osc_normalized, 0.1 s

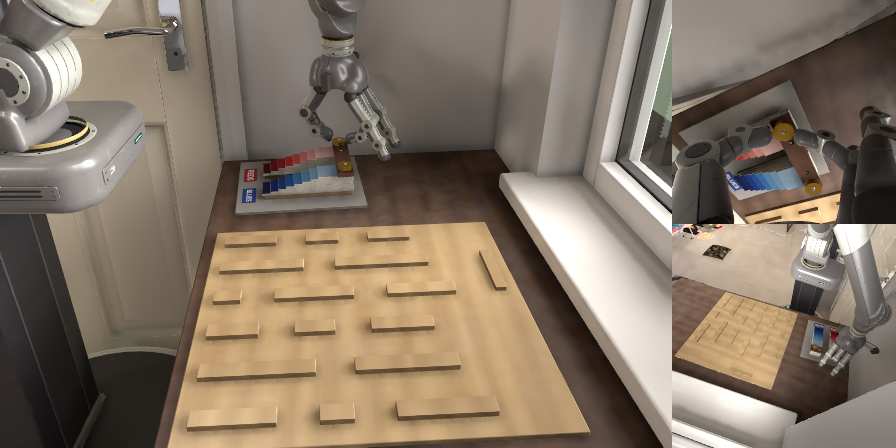R 499 286 70, 0 3 -100, 94 -35 -1, 26, tips 0 -27 159, 30 105 172, 0 23 161, -30 104 172. Camera 549 -877 548, -5 86 -50, 100 4 -2

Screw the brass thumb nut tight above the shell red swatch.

[0.000, 0.000, 0.000, -0.001, -0.011, 0.318, 0.66, 0.000, 0.000, 0.000, 0.000, 0.025, -0.020, 0.000, 0.000, 0.000, 0.000, 0.009, -0.008]
